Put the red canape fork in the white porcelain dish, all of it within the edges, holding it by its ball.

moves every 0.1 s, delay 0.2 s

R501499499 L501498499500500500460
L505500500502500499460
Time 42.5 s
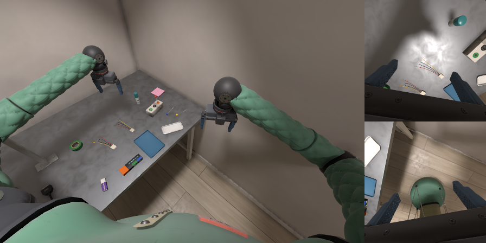C552 R538636348500600500599500487110e644629301 L400642415500600500599500487110e335602308

L510502501505501498460
L517505501510502496460
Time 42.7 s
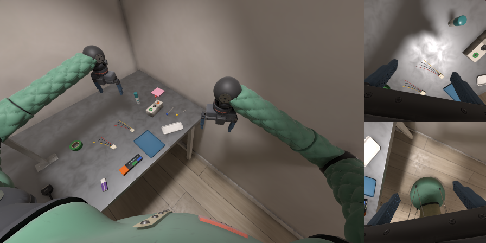C552 R538636348500600500599500487110e644629301 L400642416500600500599500487108e335602308

L523507503514502494469
L527508503516503493500
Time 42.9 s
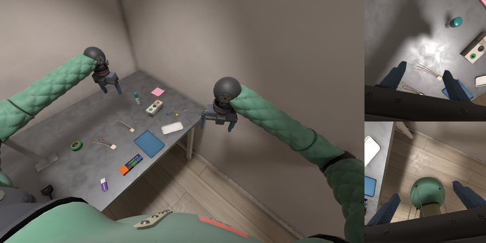C552 R538636348500600500599500487110e644629301 L403643416502600504599499486065e335603307

L529510504517503492500
L529510505517503492500
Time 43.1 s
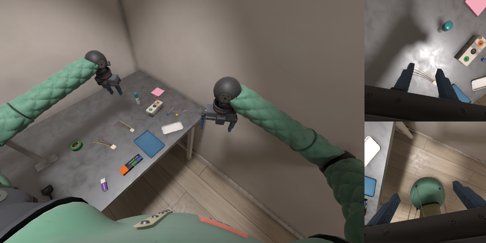C552 R538635348500600500599500487110e644629301 L409646417508598518598495483045e334605303

L529509505517503492500
L529509504517503492500
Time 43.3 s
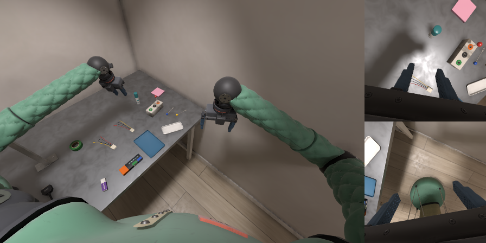C552 R538635348500600500599500487110e644629301 L413648418513596526598492481045e334607302

L529509504517503491500
L529509504517503491500
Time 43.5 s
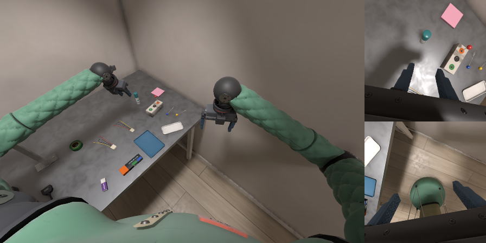C552 R538636348500600500599500487110e644630301 L419650419518591537597489478045e334610299

L528508504517503492500
L529509504518503492500
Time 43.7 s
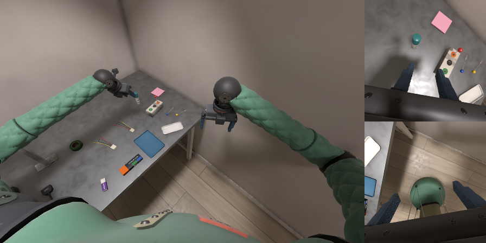C552 R538636348500600500599500487110e644630301 L426653421526583549595485474045e334615294

L529509504518503492500
L529509503517503492500
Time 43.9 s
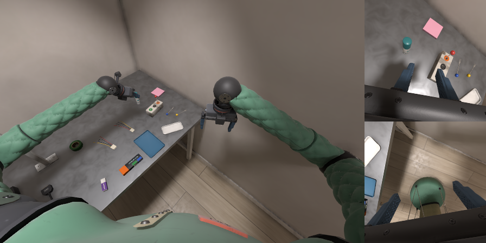C552 R538636348500600500599500487110e644630301 L431654422531577556594484471045e335617293

L529509503517503492500
L529510504517503492500
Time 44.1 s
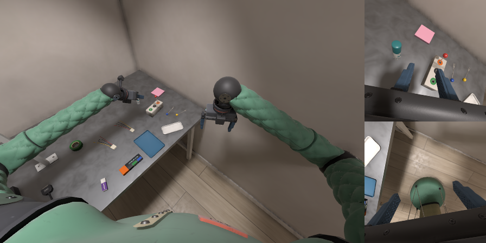C552 R538636348500600500599500487110e644630301 L437656423536568564593482467045e337622290

L528509504517503492500
L525507503514502494500
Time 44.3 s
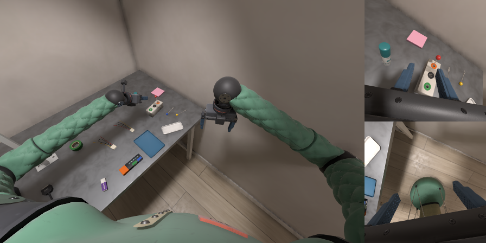C552 R538636348500600500599500487110e644630301 L443659424541557571591481462045e340628287

L519505502511502495500
L512502501507501497500
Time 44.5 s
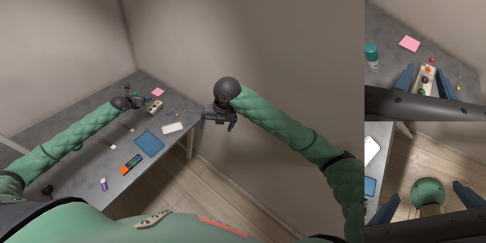C552 R538636348500600500599500487110e644630301 L449661425546545576589481458045e347639283

hold
hold
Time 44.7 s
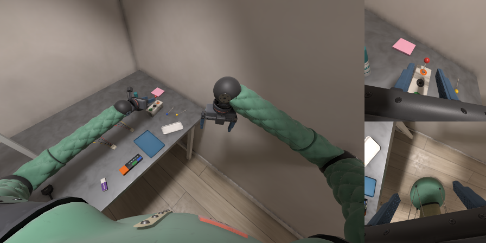C552 R538636348500600500599500487110e644630301 L451662425548540578588481456045e348641282

L501499499501500500500
hold
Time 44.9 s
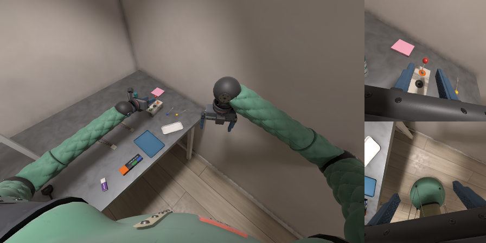C552 R538636348500600500599500487110e644630301 L452662426548539579588481456045e350643281

hold
hold
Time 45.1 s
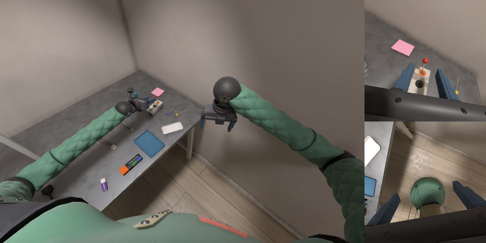C552 R538636348500600500599500487110e644630301 L452662426548538579588482455045e350643281

hold
L501497499
L501496498
hold
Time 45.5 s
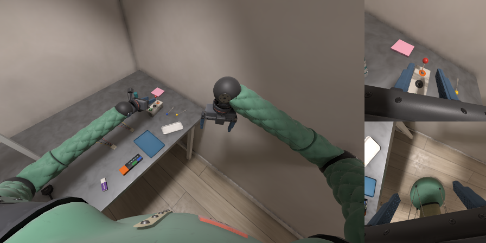C552 R538636348500600500599500487110e644630301 L452662426548538579588482455045e350643281

hold
hold
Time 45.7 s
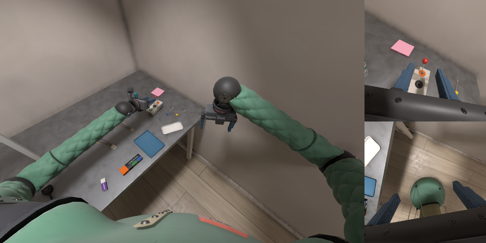C552 R538636348500600500599500487110e644630301 L452662425548538579588482455045e350643281

L504501504
L508504510
L511507516
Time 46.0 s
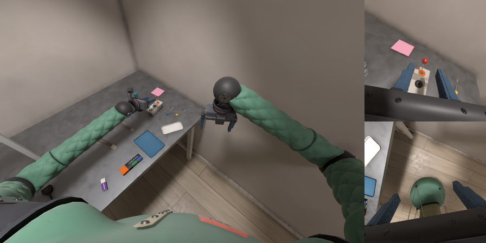C552 R538636348500600500599500487110e644630301 L452662425548538579588482455045e350643281

L511507518499500500500
L511506516
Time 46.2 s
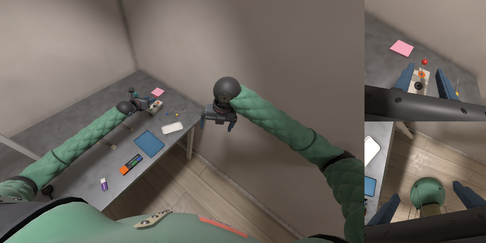C552 R538636348500600500599500487110e644630301 L454663428548538579588482455045e352644283

L509505512500500500500
L505502507
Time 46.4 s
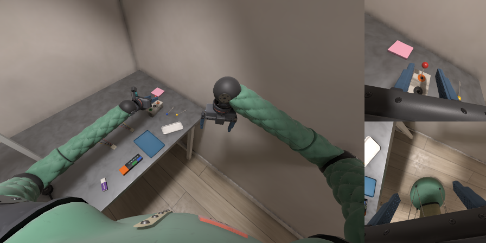C552 R538636348500600500599500487110e644630301 L456665432548539578588481455045e356646288

L503499502
hold
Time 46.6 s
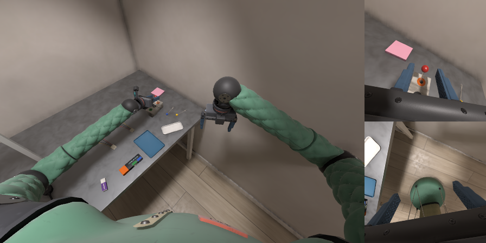C552 R538636348500600500599500487110e644630301 L457667434548539579588481455045e357646288

L501499499500500500460
L501499499500500500460
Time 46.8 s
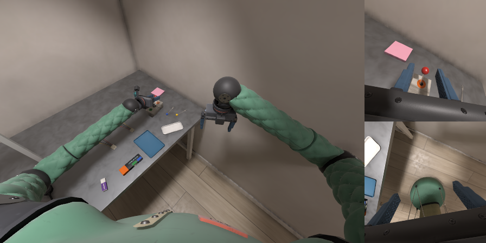C552 R538636348500600500599500487110e644630301 L458667435548539579588481455045e358646289

L501498499500500500460
L501498499500500500463
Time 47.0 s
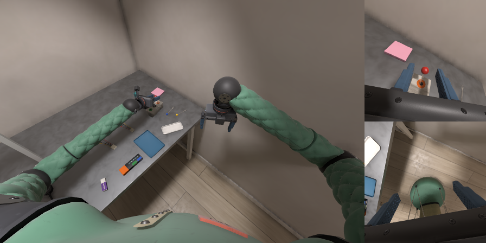C552 R538636348500600500599500487110e644630301 L458667435548539579588481455045e358647289

hold
hold
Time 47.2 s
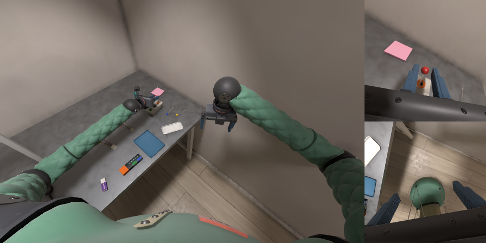C552 R538636348500600500599500487110e644630301 L458667435548539579587481455015e358647289

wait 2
L500490499
L500480499
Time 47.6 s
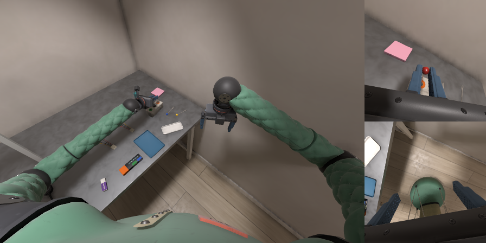C552 R538636348500600500599500487110e644630301 L458667435548539579587481455014e358646289

L500470500
L501465499500501501500
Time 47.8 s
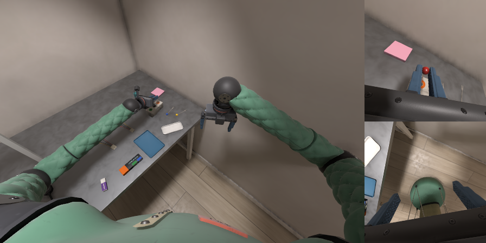C552 R538636348500600500599500487110e644630301 L458665435548539579588481455014e357645290

L504467494497503505500
L509473487494505509500
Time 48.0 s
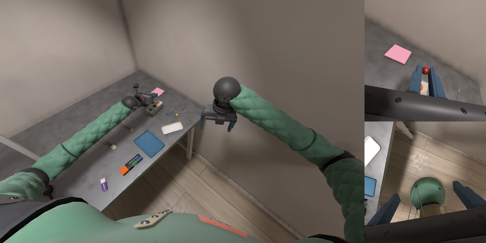C552 R538636348500600500599500487110e644630301 L458660435548539579587481455014e356645290

L514485482491507512500
L516496480490509513500e491472528
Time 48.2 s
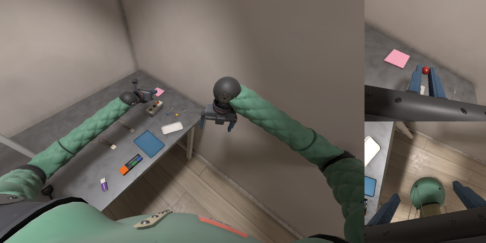C552 R538636348500600500599500487110e644630301 L458654435549541577587483454014e354641293

L516503480490510513500e495476527
L515506480490509513500e501482525
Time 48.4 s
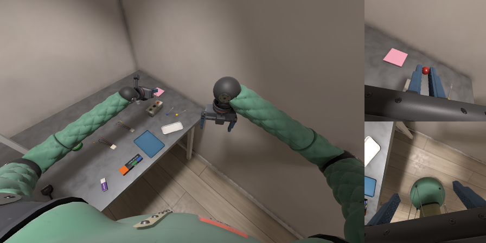C552 R538636348500600500599500487110e644630301 L461650431548549572586487451014e351635298

L516508479490509514500
L516508479490509514500
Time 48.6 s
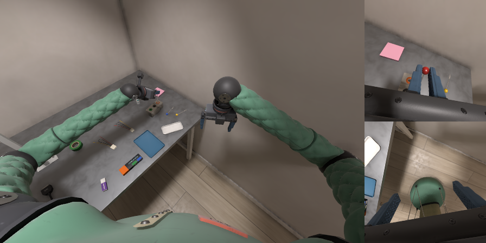C552 R538635348500600500599500487110e644629301 L465652426547561564583492445014e349628304

L516509480490509514500
L515509480490508513500
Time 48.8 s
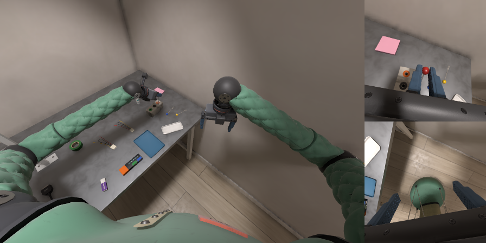C552 R538635348500600500599500487110e644630301 L467653423545567558581496442014e349627306

L515510480489508513500
L515510480490509514500
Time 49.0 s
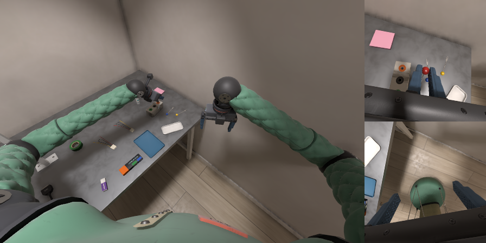C552 R538635348500600500599500487110e644630301 L470655419542576550577499437014e351625311

L516511481490509514500
L516512480490509514500
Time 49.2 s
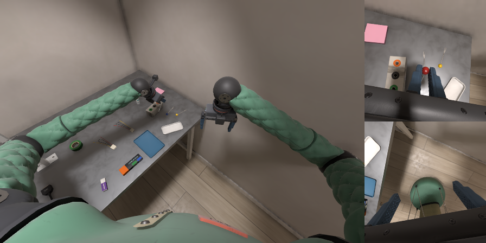C552 R538635348500600500599500487110e644630301 L473658415537583542574501432014e353624315

L516513480490508513500
L515514479490509514500
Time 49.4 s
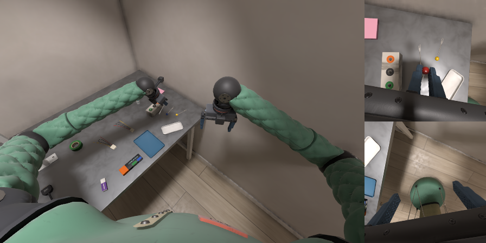C552 R538635348500600500599500487110e643630301 L476660411531589534569504427014e357624319

L515515480490509514500
L515515481490508514500
